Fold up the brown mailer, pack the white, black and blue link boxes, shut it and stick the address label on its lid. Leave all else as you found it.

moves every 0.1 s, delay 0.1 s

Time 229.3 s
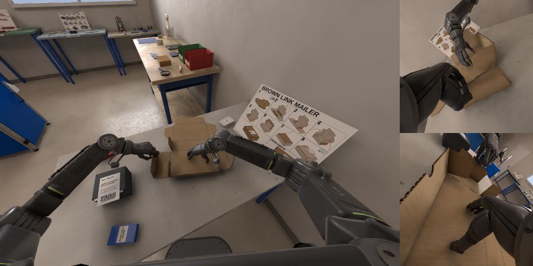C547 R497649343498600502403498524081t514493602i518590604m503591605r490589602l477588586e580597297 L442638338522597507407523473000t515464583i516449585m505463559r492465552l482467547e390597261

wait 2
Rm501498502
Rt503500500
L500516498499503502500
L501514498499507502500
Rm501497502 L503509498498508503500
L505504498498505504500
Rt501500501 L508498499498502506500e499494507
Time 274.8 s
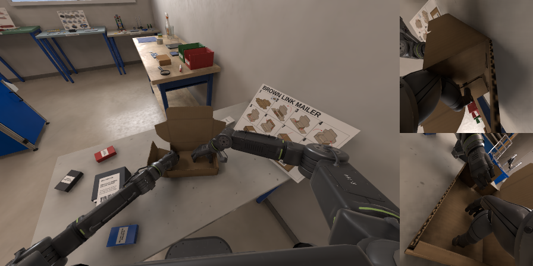C548 R502646338501600499401501511064t512501605i517578605m503578606r489579603l477578591e586584301 L464640345484536592401499483000t515468590i516456590m506462553r491464547l482465543e400612245

R500511498 L500496499490505498500t500500499
L500493499485504498500t500501500
Rt501500500m500502501 L499488499480502497500t500502500i499498500
R502510499i501501500m500503501 L498481498476501495500t500508501i499491500m500501503r500501502l500500501
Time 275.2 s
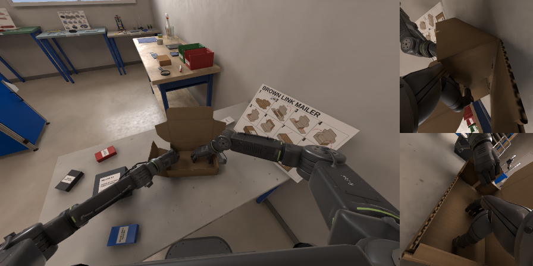C547 R501648339500600501401500512065t512500605i517578605m503577604r489579603l477579590e586586301 L464638345490548587401500488000t515470590i516455590m506462553r491464547l482465543e395606252

L496473495472501493500t500503501i499496501m500501504r500501504l500500502
L493469492470502492500t500506501i499492501m500501506r500501503l500501502
Rt501500500m500504502 L489466490469504490500t500503500m500500505r501502503l501502505
L484466488469506489500t499508500i499491500m500500505r501502503
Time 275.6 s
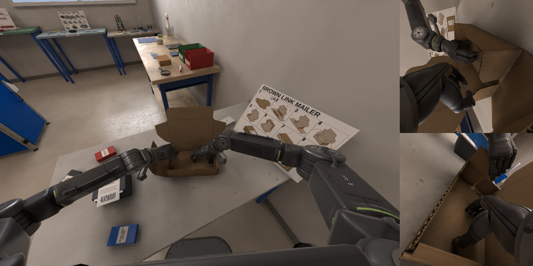C547 R501648340500600500401500512065t512500604i517578605m504577604r489579603l477579590e586586301 L463631343495572569401504489008t515476591i515447591m506463558r491465550l482466545e387591263

Rm500505502 L480465486470507487500t500502500i500497500l500500503
Rt501500500 L478464485470507486500t499506500i499494500r500500502l500500502
Rm499506502 L479465486472507486500i499495500
L486474490479506490500r500500501
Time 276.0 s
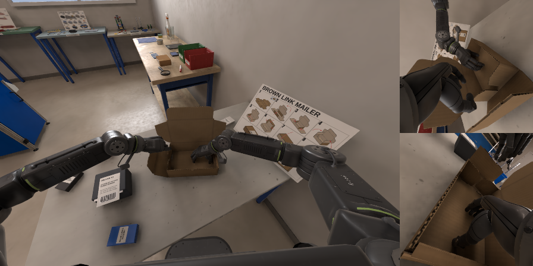C547 R502648340499600501401499512065t512500604i518578605m504577604r489579603l477579590e586586301 L457621337510591541401514492017t514481591i514440591m506463562r492467553l482467549e381576265

Rt502500500i500501500 L493485494t500502500r500500501
Rm499507502 L499494498t500501500r500500501
Ri500501500
Rm499508502 Lr500499501
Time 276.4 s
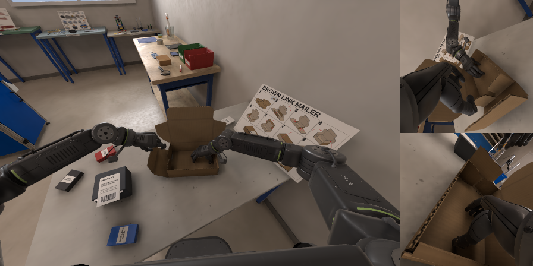C547 R502648339499600501401499512065t512500604i518579605m504577605r489579603l477579590e586586301 L454616335518594528402520494022t514484590i513437591m506463562r492467554l482467550e380573265

Rt502500501
Lt500501501i500499502m500500501
Ri500499500m499509502 Lt500504506i500494508m499499510r500501504l500500501
Lt501513512i501484513m498492527r499499521l501502512
Rm499510502 Lt500521512i503480511m498468540r497477543l499492532
Lt501522507i504485505m499450532r496454542l495465539
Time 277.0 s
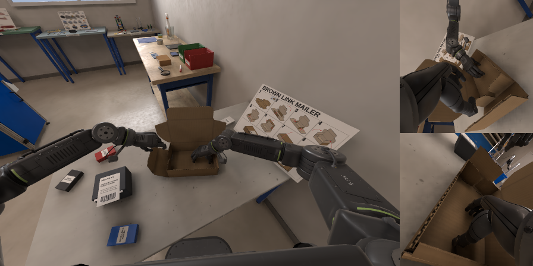C547 R502648340500600501401499512065t512500605i518579605m504577605r489579603l477579590e586586301 L454616335518595527402520494031t514489597i513429600m505463573r492468562l482468553e380573265

Lt499514501m500461516r498446524l493447525
Rm499511502 Lt499506499i502496499m500477502r500468506
Lm500490500r501485499l499476495
Rm498511501 Lt499501500m500494500r501493499l500490495
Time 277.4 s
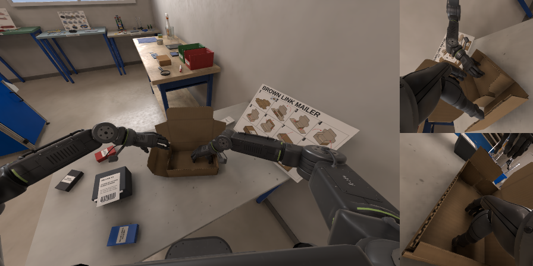C547 R502648340499600501401499511065t512501605i518578605m504577605r489579603l477579590e586586301 L454616335518595527402520494081t514510603i517415605m504417606r489417603l476422590e380573265

hold
Rt502498499m498512501
Rt503498499 L496500499499500498500t500498501i500501501r500502500l500499500
L488498498497501495500t500493502i500504501m500501500
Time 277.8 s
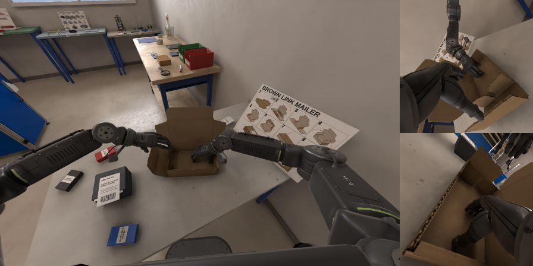C547 R502648340499600501401499511065t512501605i518578605m503577605r489579603l477579590e586586301 L454616335518595527402520494081t513511603i518411604m503411606r490410602l477414587e380573265

Rm498512501 L480497496495502492500t500496501i500504501m500504499r500504500l500501501
Rm498512501 L476496495494503490500t500496501i500504501m500502500
L475496495494503490500i500503500m500501500r500501500l499500500
Rm498513500 L475497495494503490500t500499500i500502500m500501500r500503500l500502501
